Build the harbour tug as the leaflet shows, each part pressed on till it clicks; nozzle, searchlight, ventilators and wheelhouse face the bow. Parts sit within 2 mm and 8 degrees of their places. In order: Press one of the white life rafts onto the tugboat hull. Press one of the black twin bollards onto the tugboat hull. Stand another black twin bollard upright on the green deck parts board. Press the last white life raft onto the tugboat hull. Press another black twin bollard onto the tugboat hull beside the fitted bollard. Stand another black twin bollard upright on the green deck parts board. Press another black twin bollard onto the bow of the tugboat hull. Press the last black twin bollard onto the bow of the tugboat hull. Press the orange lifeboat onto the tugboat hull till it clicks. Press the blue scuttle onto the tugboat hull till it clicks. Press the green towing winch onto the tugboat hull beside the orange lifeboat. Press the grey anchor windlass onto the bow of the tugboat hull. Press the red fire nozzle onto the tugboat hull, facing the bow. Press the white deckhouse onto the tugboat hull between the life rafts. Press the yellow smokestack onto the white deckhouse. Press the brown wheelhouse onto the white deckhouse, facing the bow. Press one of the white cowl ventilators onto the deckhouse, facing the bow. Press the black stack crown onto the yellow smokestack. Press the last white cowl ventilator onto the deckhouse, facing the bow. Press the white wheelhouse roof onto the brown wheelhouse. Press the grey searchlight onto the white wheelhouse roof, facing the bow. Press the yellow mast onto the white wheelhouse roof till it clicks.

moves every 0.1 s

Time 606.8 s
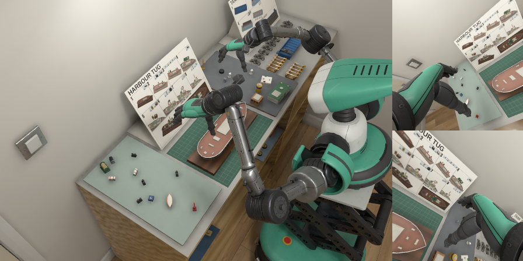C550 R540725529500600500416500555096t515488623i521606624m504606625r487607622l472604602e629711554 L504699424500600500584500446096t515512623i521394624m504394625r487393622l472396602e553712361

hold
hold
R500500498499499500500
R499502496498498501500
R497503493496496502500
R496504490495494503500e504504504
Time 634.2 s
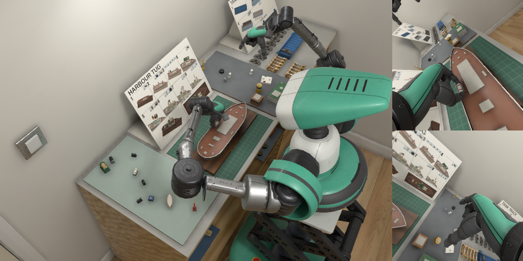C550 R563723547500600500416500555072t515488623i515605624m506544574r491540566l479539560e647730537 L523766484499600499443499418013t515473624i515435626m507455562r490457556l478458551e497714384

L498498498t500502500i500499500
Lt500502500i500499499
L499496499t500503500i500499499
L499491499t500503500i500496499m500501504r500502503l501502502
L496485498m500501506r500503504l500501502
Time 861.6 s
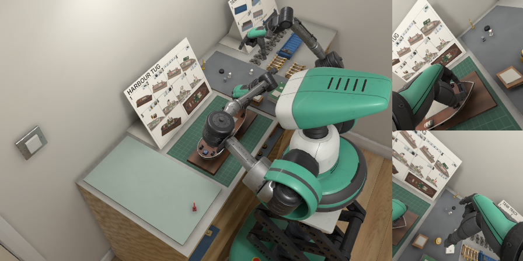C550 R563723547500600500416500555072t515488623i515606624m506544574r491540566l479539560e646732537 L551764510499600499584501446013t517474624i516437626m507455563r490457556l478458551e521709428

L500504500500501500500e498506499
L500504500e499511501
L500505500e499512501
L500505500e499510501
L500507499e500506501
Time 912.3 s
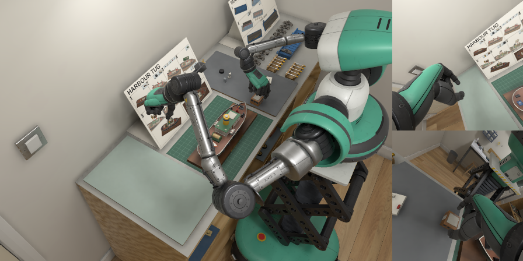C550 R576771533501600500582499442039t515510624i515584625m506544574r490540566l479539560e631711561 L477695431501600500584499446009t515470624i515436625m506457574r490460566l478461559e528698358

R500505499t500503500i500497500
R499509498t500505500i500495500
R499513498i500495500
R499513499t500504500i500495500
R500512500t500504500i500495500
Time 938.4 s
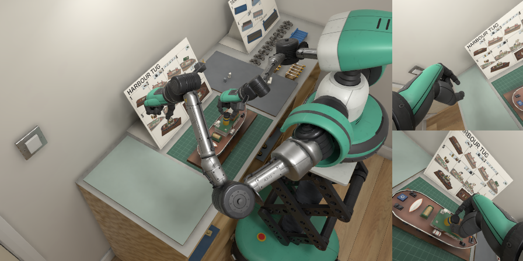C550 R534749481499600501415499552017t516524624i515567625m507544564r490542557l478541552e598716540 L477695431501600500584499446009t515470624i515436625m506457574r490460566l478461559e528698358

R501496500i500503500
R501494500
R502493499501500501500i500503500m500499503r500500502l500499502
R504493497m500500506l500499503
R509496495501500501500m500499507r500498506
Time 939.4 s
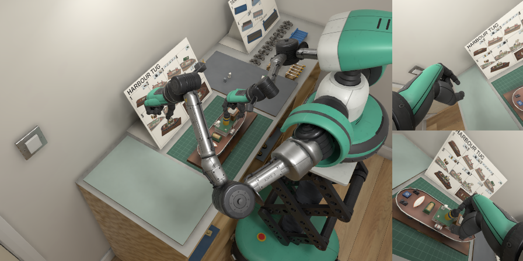C550 R539747479496600503415495552020t516522624i515571625m507543573r490541564l479538558e598717540 L477695431501600500584499446009t515470624i515436625m506457574r490460566l478461559e528698358

R500505499r500499501l500501501
R501506500r500499501
R501507500
R500509500i500499500l500500501
R500511500
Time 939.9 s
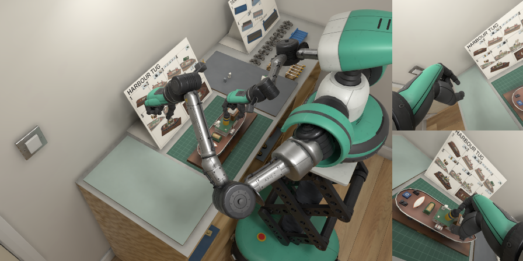C550 R539747478494600504415493552020t516522624i515571625m507543574r490540566l479539559e599717540 L477695431501600500584499446009t515470624i515436625m506457574r490460566l478461559e528698358

R501512500e502501501
R501512500t499501500
hold
hold
R501508500
R501505500
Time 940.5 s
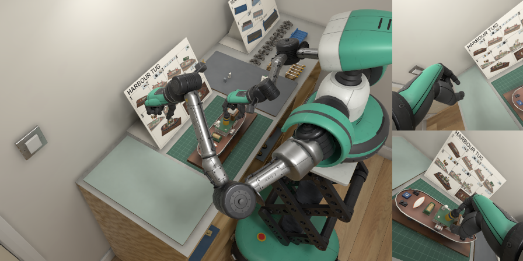C550 R539748478493600504415492552019t515523624i515571625m507543574r490540566l478539560e599716540 L477695431501600500584499446009t515470624i515436625m506457574r490460566l478461559e528698358

R500503500i500499501
R500501500
R500500500
R500499500i501499501
R500494502
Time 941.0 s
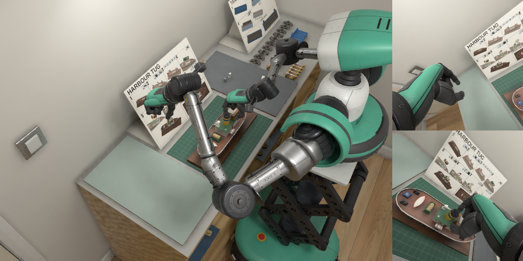C550 R539747478496600503415494552019t515523624i515571626m507543574r490540566l478539560e598716540 L477695431501600500584499446009t515470624i515436625m506457574r490460566l478461559e528698358

R501489505
R501488517499499500500i500500499
R501491530499497500500
R501496547500495499500e536491534
R501501559500494498500e547489538
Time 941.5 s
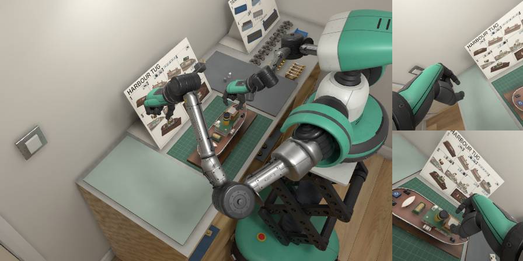C550 R540743490496600503413496549019t515523624i516570626m507543574r490540566l478539560e606714548 L477695431501600500584499446009t515470624i515436625m506457574r490460566l478461559e528698358

R500504567499492499500e556489536
R499508569499491499500e559490530
R500510569499491499500e558490523
R502511568499491499500e554489517
R505513567500490500500e551489512
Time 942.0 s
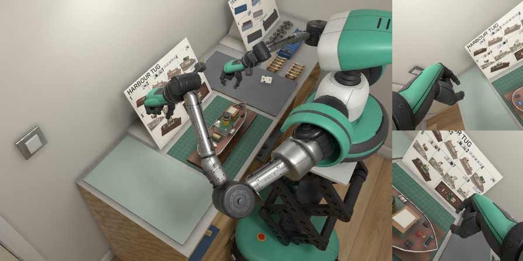C550 R540747521499600501407499536019t515523624i516571625m507543574r490540566l478539560e634708563 L477695432501600500584499446009t515470624i515436625m506457574r490460566l478461559e528698358

R507514567500489501500
R508516567500489501500
R508519566500490501500
R508523565501490502500
R508527561501491502500
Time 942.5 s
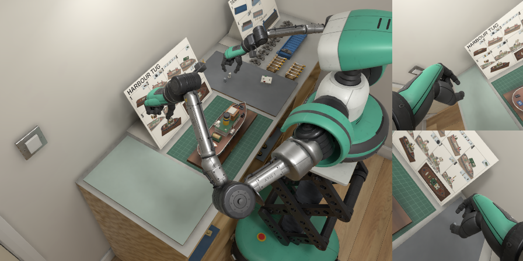C550 R543757558498600500401498517019t515523624i515571625m507543574r490540566l478539560e652704565 L477695431501600500584499446009t515470624i515436625m506457574r490460566l478461559e528698358

R506531552501492501500
R504532540500494501500
R503529524501496501500
R502523512501497500500
R501513504
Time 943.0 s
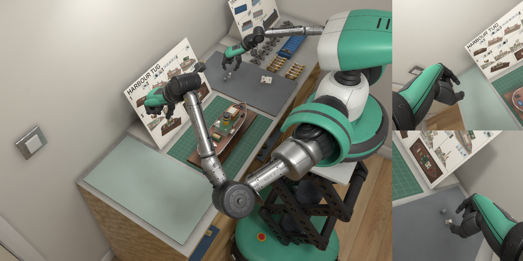C550 R546771576497600501400497506019t515523624i516571625m507543574r490540566l478539560e653708564 L477695432501600500584499446009t515470624i515436625m506457574r490460566l478461559e528698358

hold
hold
hold
hold
R500506499500500501500t500503500i499497500
R500512499500499501500t500505500i499495500
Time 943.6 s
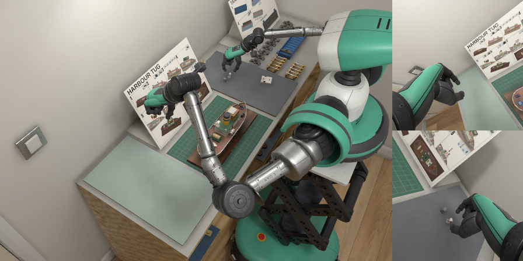C550 R546773576497600501400497506018t515524624i515570625m507543574r490540566l478539560e652708564 L477695431501600500584499446009t515470624i515436625m506457574r490460566l478461559e528698358

R500517499i500495500e496502500
R499517500t500504500i500494500
R500514500t500504500i500494500
R501510500t500504500i500494500
R501505500t500504500i501494500
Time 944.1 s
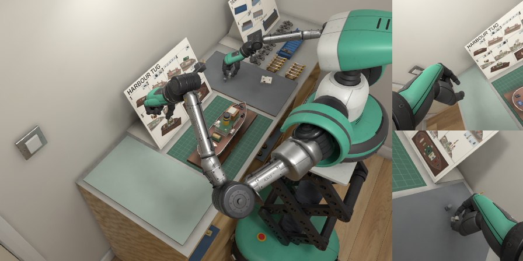C550 R546781576497600501400497505007t515530624i515561626m507543574r490540566l478539560e651710563 L477695431501600500584499446009t515470624i515436625m506457574r490460566l478461559e528698358

Rt500504500i501494500
Rt500504500i501494500
Rt500504500i501494500
Rt500501500
Rt501505498i501493497m500500499l500500499
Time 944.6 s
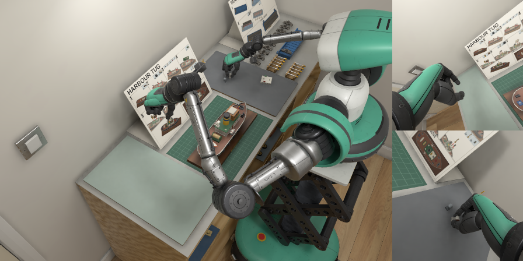C550 R546781576497600501400496505000t515534625i516555627m507543574r490540566l478539560e651710563 L477695431501600500584499446009t515470624i515436625m506457574r490460566l478461559e528698358

R500500500t501511496i501489495m500500497r500500497l501500497
Rt502516495i502487494
Rm500500497r500500497l501501497
Ri502487495m500500497r500500497l501501497
R500498500m500500497
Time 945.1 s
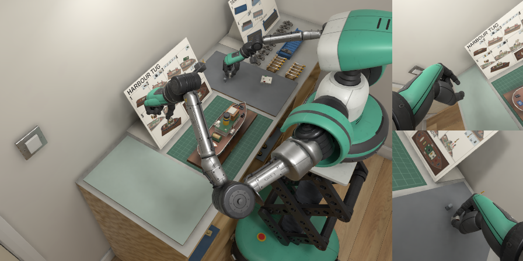C550 R546781576497600501400497505000t515536624i516554625m507543571r490540562l479539556e651710563 L477695431501600500584499446009t515470624i515436625m506457574r490460566l478461559e528698358

R500491499m500500497r500500497l500500498
R500480498500499500500i503485494m500500497r500501497l500500498
R499466491500496500500
R498455481500492500500m500500497r500501497l500501498
R496451467500490500500
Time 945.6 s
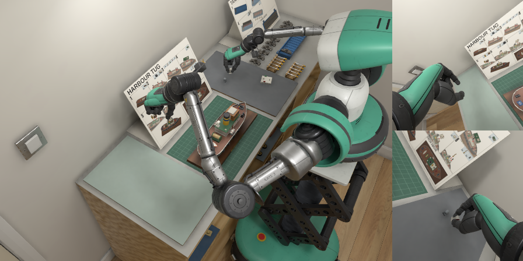C550 R545769572496600501400496500000t515536624i518554626m507544566r490541558l479540552e653706564 L477695432501600500584499446009t515470624i515436625m506457574r490460566l478461559e528698358

R496452457500489500500
R494458448499488500500t501513496m500501498r499501499l500501499
R493464443499487499500
R492470439499486499500e484496502
R493474437500486500500e480497501
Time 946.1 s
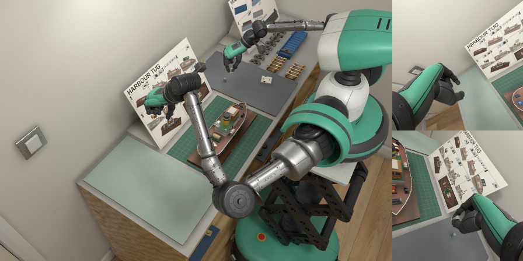C550 R542748546496600500402496479000t515536624i518554626m507545563r490542556l478542551e650703565 L477695431501600500584499446009t515470624i515436625m506457574r490460566l478461559e528698358

R493479435500486500500e476500500
R492483434500486500500e470502498
R492487434499486500500e466503496
R492490434499486500500
R492493434500486500500t503513495r500501500
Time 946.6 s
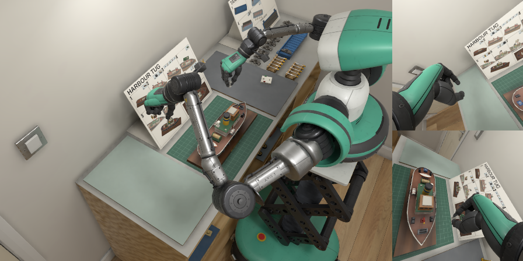C550 R538740513496600499411496455000t515536624i518554626m507545563r490542556l478542551e635704564 L477695431501600500584499446009t515470624i515436625m506457574r490460566l478461559e528698358

R492497433500486500500
R492503433500487500500
R492508435499488500500e457507481
R493515443500490500500
R495522453500492500500
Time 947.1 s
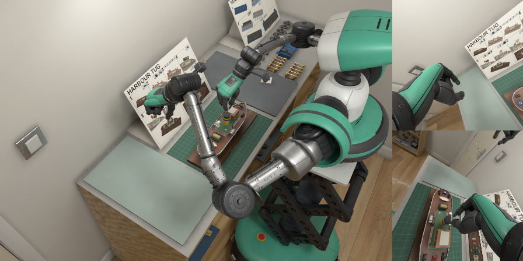C550 R534743480497600498423497437000t516536624i518554626m507545563r490543556l478542551e613707555 L477695431501600500584499446009t515470624i515436625m506457574r490460566l478461559e528698358

R497530470499494500500
R499533486
R500530497500499501500
R500522500
R500512501
